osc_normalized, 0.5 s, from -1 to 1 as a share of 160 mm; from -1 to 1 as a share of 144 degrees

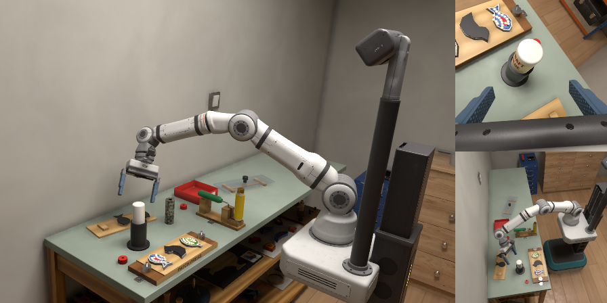R 664 358 961, -30 53 -80, 52 79 33, 110. Base. Camera -323 1311 1564, 52 -80 -29, -82 -56 8

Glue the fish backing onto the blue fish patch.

[0.497, -0.097, -0.425, 0.078, 0.150, -0.276, -0.99, 0.000, 0.000, 0.000]
